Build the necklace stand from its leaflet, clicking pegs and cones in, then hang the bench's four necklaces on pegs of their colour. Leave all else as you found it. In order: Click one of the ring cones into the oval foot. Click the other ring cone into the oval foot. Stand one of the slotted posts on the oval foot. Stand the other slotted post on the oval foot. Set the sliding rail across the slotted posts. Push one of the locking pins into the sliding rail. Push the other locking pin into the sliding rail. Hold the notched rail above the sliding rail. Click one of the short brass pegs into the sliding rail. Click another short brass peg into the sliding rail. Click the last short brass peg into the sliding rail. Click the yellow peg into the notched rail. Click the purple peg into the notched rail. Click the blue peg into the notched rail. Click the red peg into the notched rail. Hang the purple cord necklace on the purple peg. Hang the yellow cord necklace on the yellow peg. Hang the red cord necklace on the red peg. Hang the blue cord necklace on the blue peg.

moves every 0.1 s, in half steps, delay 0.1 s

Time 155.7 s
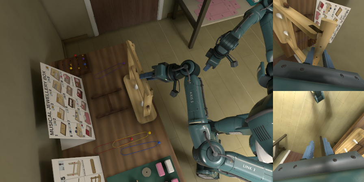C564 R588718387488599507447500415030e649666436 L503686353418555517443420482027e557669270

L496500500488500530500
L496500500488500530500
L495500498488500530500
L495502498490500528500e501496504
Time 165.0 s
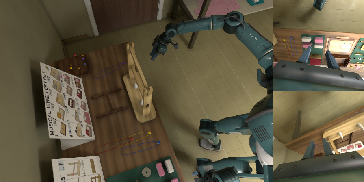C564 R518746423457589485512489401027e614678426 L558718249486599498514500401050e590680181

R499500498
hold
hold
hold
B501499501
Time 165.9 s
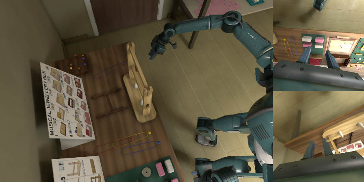C564 R514746424457589484514489402027e611678429 L557718250486599498516500401050e591680183

B513484514
B515481516
B518477519
B520475521
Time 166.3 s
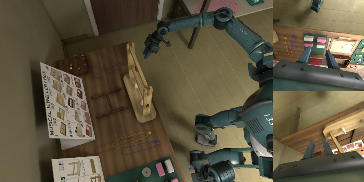C564 R505746426458589483518489402027e603678433 L555718254486599497520500402050e591680187

B522473523
B524471525
B526469527
B528467528
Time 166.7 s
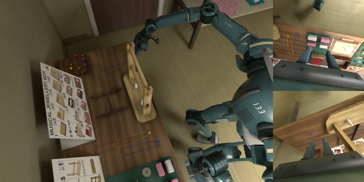C564 R489746428459589480525489404027e587678443 L552718261486599496527500404050e592680196

R498500501 B529465529
B530464531
B530463532
B531463532
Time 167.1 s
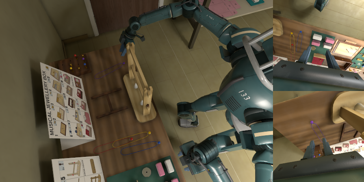C564 R465746430462589475535489407027e559678456 L545718271487599495537500407050e592680212

B531462532
B531462532
B531462532
B531463532
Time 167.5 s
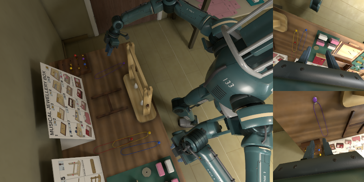C564 R446746430464589472543489410027e540678463 L539718278487599494545500410050e591680222

B531464531
B530465530
B528466529
B526468528
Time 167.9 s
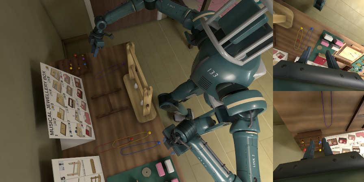C564 R422746428467589469552489415027e509678470 L531718286488599493554500416050e588680237

B525470526
B523471524
B521473522
B519476520
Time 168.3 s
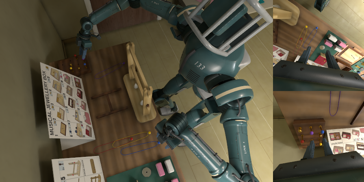C564 R407746425469589467557489419027e493678473 L525718291489599492559500419050e586680245

B517480518
B515482516
B512485513
B509488510
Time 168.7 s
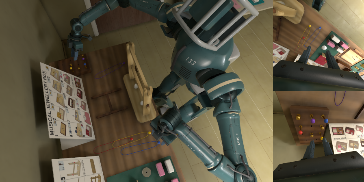C564 R395746421471589465562489422027e476678474 L520718294489599491564500423050e583680253

B507492507
B504495504
hold
hold
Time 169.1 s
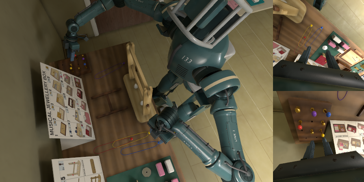C564 R392746420472589464563489423027e472678475 L519718295489599491565500424050e583680255

hold
hold
hold
hold
R491518506503490507500 L504500511
